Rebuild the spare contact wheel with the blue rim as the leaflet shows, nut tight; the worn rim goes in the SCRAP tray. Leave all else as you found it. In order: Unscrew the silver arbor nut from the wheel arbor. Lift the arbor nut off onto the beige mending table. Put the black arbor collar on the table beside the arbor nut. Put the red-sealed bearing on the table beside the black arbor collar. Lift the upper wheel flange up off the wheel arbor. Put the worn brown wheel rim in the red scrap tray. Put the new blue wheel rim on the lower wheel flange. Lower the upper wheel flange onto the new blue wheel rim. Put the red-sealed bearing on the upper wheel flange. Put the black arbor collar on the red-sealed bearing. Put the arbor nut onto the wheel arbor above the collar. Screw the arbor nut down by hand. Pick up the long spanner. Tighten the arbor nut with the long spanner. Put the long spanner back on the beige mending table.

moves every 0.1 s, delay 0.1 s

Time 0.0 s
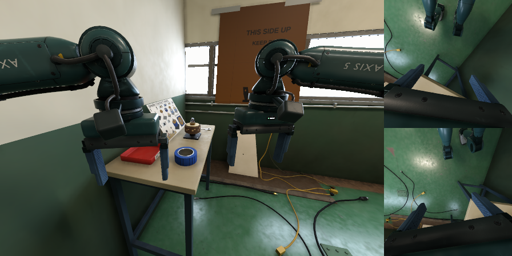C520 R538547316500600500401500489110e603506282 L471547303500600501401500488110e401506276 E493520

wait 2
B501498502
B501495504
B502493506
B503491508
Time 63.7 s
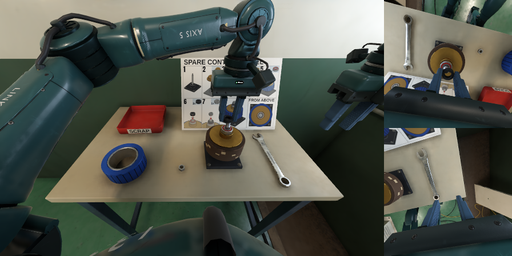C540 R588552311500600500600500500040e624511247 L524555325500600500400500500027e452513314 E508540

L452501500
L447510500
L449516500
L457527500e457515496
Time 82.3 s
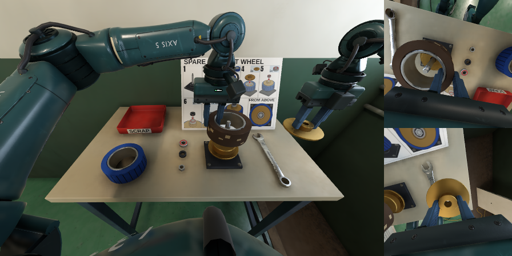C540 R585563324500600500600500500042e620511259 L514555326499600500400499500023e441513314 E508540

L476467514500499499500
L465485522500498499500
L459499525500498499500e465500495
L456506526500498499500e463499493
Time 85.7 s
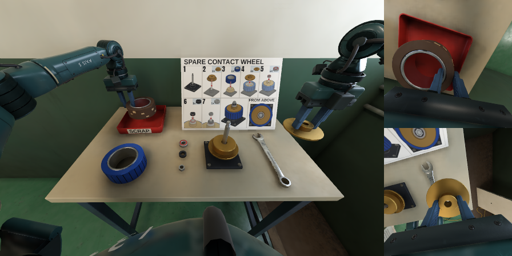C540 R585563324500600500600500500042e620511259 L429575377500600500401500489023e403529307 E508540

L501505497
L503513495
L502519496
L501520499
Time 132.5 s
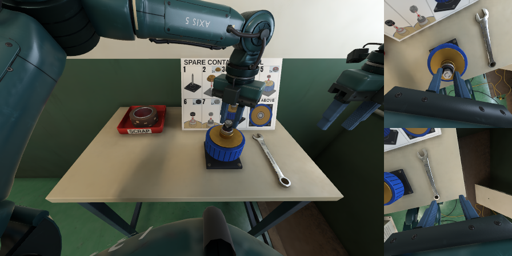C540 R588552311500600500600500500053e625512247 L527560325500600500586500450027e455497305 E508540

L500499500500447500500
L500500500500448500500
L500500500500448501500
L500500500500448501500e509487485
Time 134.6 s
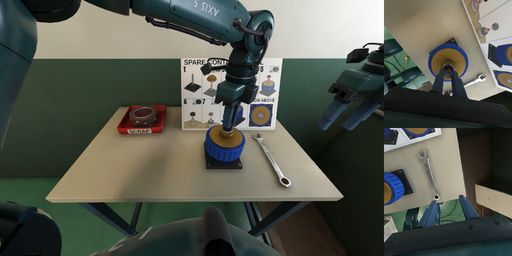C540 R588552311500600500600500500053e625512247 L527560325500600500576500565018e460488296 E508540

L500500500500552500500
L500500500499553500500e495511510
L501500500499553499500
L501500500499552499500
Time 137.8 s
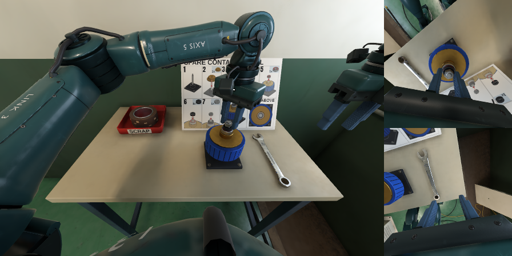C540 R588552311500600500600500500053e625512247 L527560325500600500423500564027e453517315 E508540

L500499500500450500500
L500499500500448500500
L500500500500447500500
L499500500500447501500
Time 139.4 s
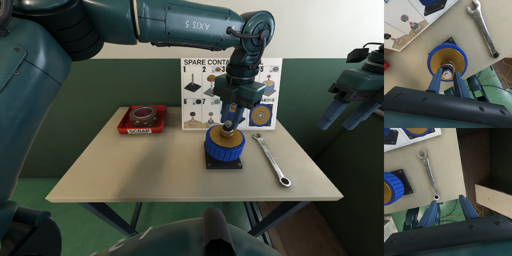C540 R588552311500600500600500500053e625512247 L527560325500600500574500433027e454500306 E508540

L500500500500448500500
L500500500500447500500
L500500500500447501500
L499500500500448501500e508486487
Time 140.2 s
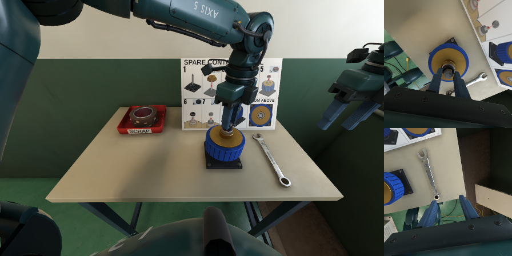C540 R588552311500600500600500500053e625512247 L527560325500600500564500577027e459489297 E508540

L500500500500470501500
L500500500500490501500
hold
L500500500500500500486
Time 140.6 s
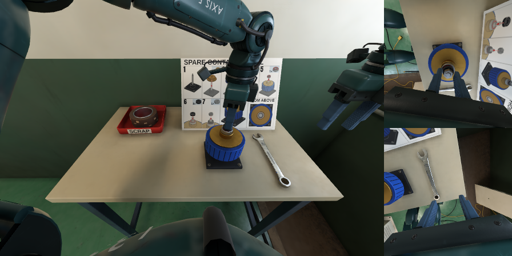C540 R588552311500600500600500500053e625512247 L527560325500600500531500595027e462486293 E508540

L500500500
hold
hold
L500500500500504500500
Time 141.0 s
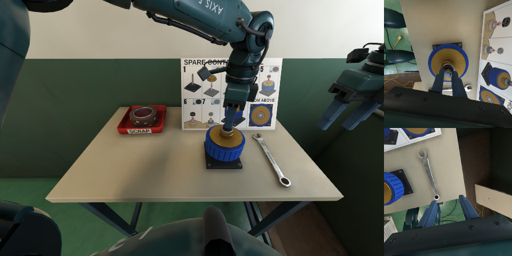C540 R588552311500600500600500500053e625512247 L527560325500600500531500595018e462486293 E508540

L500500499500523500493
L500500499500543499504
L500500500499551499500
L500500500499552500500e493510512
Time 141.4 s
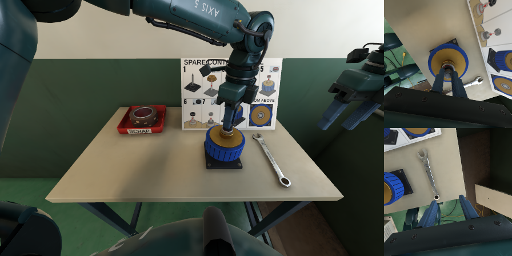C540 R588552311500600500600500500053e625512247 L527560325500600500576500565018e459490297 E508540

L500500500500552500500
L500500500500552499500
L500500500499552499500
L501500500499553500500
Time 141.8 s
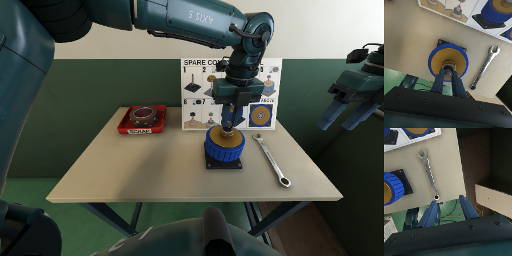C540 R588552311500600500600500500053e625512247 L527560325500600500600500501018e457493301 E508540

L501500500500553500500
L501500500500552499500e496511508
L501500500499552499500
L501500500499552499500
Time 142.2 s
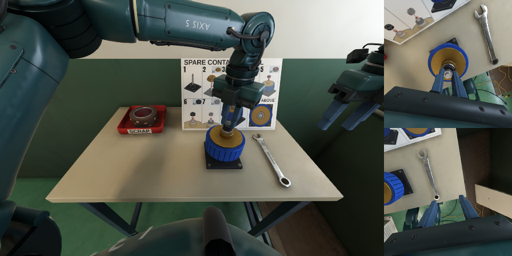C540 R588552311500600500600500500053e625512247 L527560325499600500562501422018e454500307 E508540

L502500500499553499500
L502500499499553499500e498510506
L502500499499552499500
L502500499499552499500
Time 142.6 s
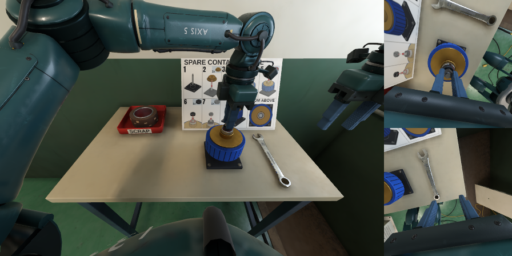C540 R588552311500600500600500500053e625512247 L527560325499600501497501400018e454504309 E508540

L502500499499553499500
L502500499499553499500
L502500498499552499500e499509504
L502500498499552499500
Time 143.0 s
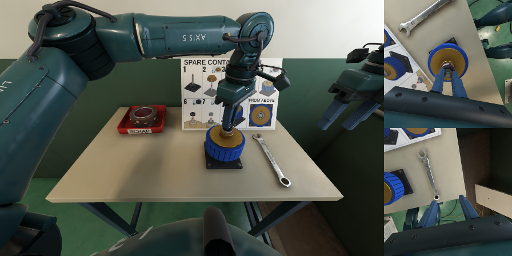C540 R588552311500600500600500500053e625512247 L527560325500600501426500433018e453509312 E508540

L502500498499553499500
L502500498499553500500
L501500498499553500500
L501500498498553500500e501508503
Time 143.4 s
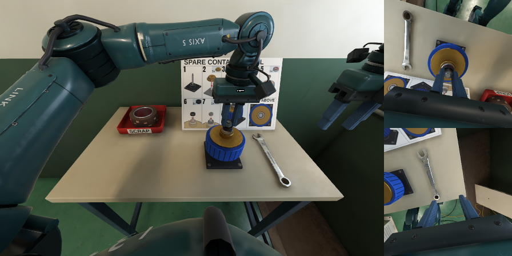C540 R588552311500600500600500500053e625512247 L527560325500600501401500517018e453515314 E508540

L501500498499553500500
L501500498499549500500
L501500498499530500500
hold
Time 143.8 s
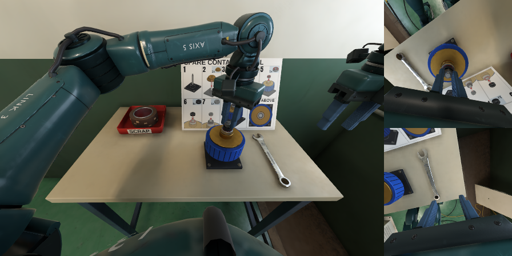C540 R588552311500600500600500500053e625512247 L527560325500600500431500572018e453517315 E508540

L501500498499502500500
hold
hold
L501500498500500500510
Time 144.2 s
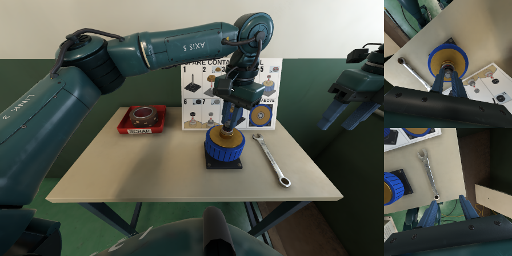C540 R588552311500600500600500500053e625512247 L527560325500600500434500575018e453518315 E508540

L501500498500500500509
hold
hold
L500500500499496500500
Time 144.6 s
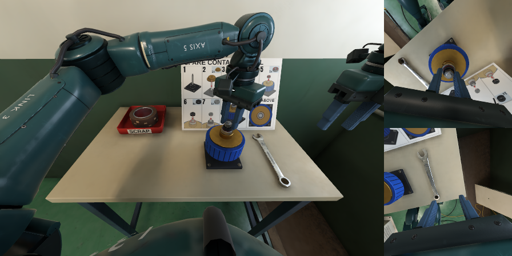C540 R588552311500600500600500500053e625512247 L527560325500600500434500575027e454518315 E508540

L500500500500478500500
L500501500500459500500e498491497
L499500500500450500500
L499500500500449500500
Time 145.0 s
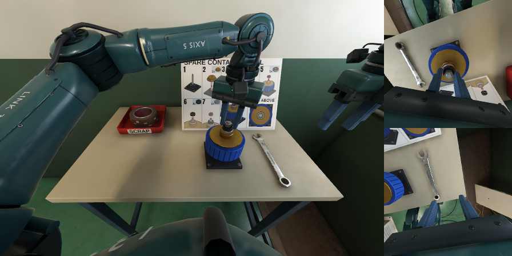C540 R588552311500600500600500500053e625512247 L527561325500600500409500541027e453516314 E508540

L500500500500449500500
L500500500500448500500
L500499500500448500500
L500500500500449501500
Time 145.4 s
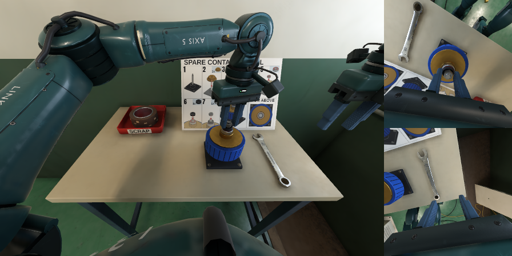C540 R588552311500600500600500500053e625512247 L527560325501600500407500464027e453512313 E508540

L500500501500449501500e501488494
L500500500500449500500
L500500500501449500500
L500500500501449501500
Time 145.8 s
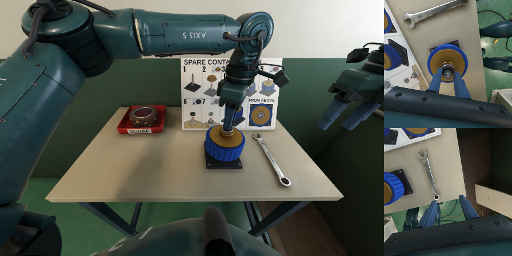C540 R588552311500600500600500500053e625512247 L527560325500600500459500409027e453508311 E508540

L500500500500449500500
L500500500500449500500
L500500500500449500500e503486492
L500500500500453500500
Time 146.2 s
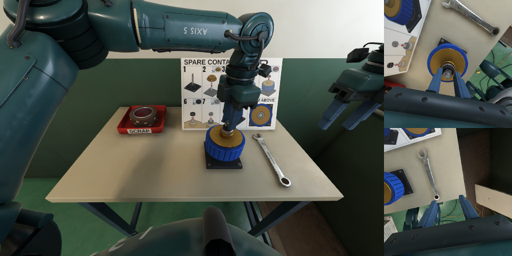C540 R588552311500600500600500500053e625512247 L527561325500600500545500411027e454502308 E508540

L500499500500471500500
L500500500500490500500
hold
L500500500500500500473
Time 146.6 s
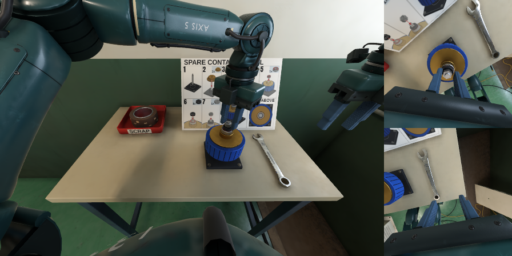C540 R588552311500600500600500500053e625512247 L527561325500600500566500425027e454500307 E508540

hold
hold
hold
L501500499500504500500
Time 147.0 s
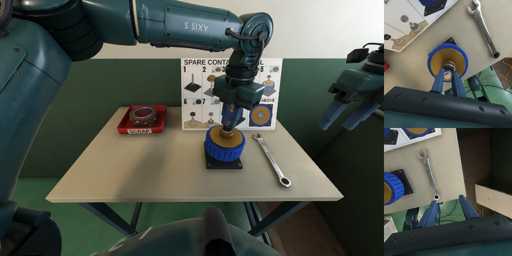C540 R588552311500600500600500500053e625512247 L527560325500600500567500425018e454500307 E508540

L501500499500521500500
L501500499500539500500
L501500499500547500500
L501500499500549500500
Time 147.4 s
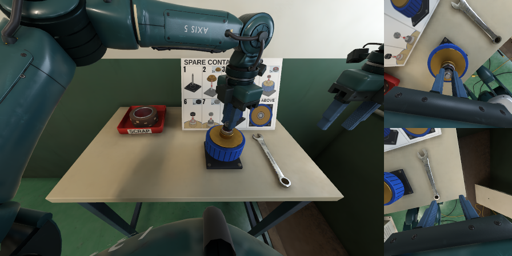C540 R588552311500600500600500500053e625512247 L527560325500600500533501405018e454502308 E508540

L501500499499549499500
L501500499499549499500e498509505
L501500499499549499500
L501500499499549500500
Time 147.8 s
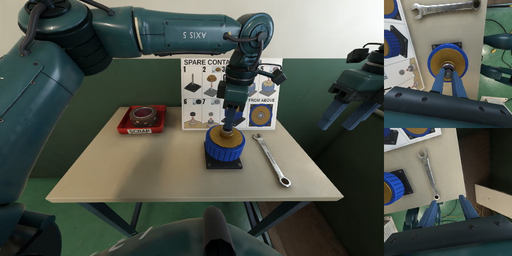C540 R588552311500600500600500500053e625512247 L527561325500600501460501408018e453507311 E508540

L501500499499549500500
L501500499499549499500
L501500499499549499500
L501500499499549500500e501507503
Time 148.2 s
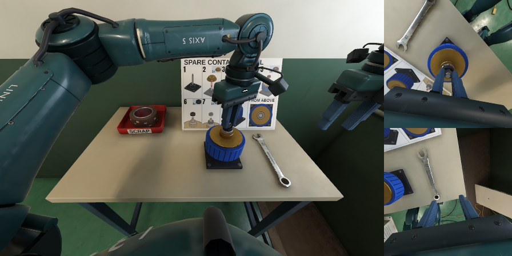C540 R588552311500600500600500500053e625512247 L527561325500600501409500459018e453511313 E508540

L501500499499549500500
L501500499499549499500
L501500499499549499500
L501500499499546500500
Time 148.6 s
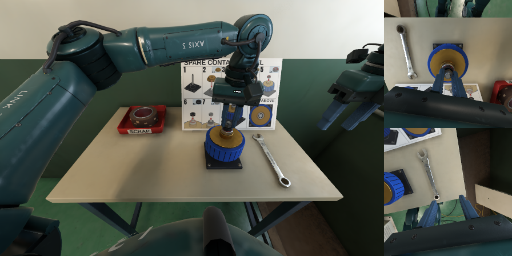C540 R588552311500600500600500500053e625512247 L527561325500600500405500531018e453515314 E508540

L501500499499529500500
hold
hold
hold
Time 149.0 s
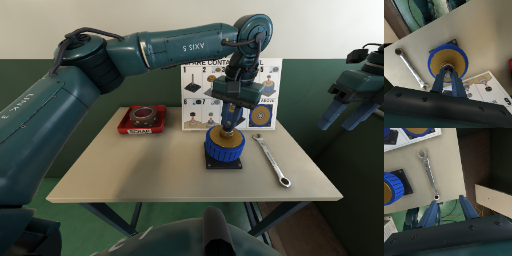C540 R588552311500600500600500500053e625512247 L527561325500600500420500561018e453518315 E508540

L501500499500501500514
hold
hold
hold
hold
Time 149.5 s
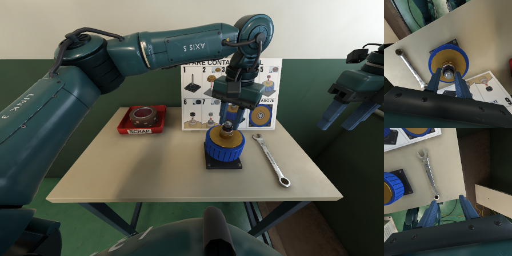C540 R588552311500600500600500500053e625512247 L527561325500600500421500561032e453518315 E508540

hold
R497502503500500500487
R492506510
R485511518 L500494500
R479516525 L500483500
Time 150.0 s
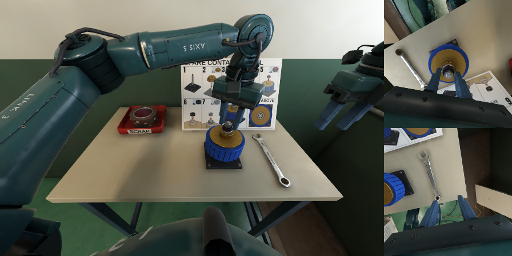C540 R586554314500600500600500499040e623511252 L527561325500600500421500561032e453517315 E508540

R475520529 L489478501
R474522531 L470482502e471489498
R475526529 L455489503
R480533523 L448496503
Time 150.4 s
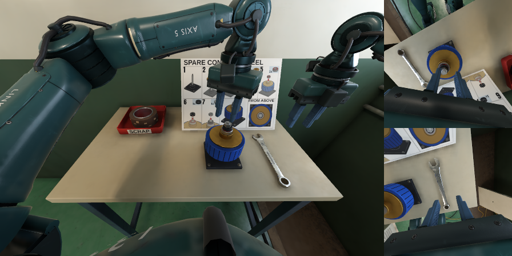C540 R575563327500600499600500499040e615510266 L518552326500600500421500561032e443513314 E508540

R488539515e491508518 L446499503
R494540507 L445501503
R498533502 L445501503
R500524500 L445501503
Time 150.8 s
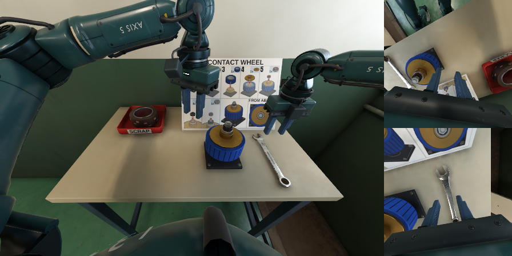C540 R570577332500600499600500499040e612513272 L497552327500600500421500561032e425515313 E508540

R501514499 L446501503
L449501503e458508481
L457500503e467506482
L470500502e478505487
